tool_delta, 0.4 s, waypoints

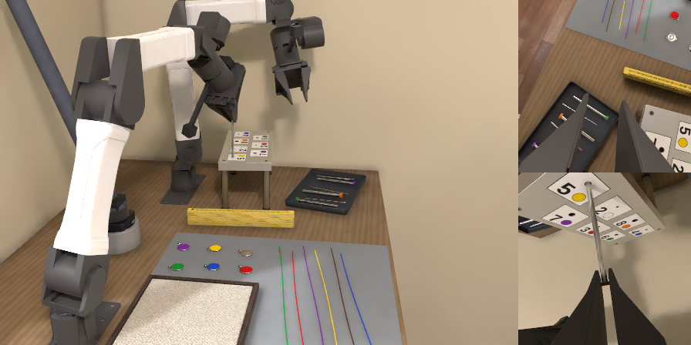R -63 320 1163, 35 64 69, -89 -1 46, 9. L 84 272 1152, 18 78 -60, -98 17 -7, 30. Camera 531, 0 36 93, 100 1 0

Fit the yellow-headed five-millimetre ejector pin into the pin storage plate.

R517500509500497500491 L500500500500500500500
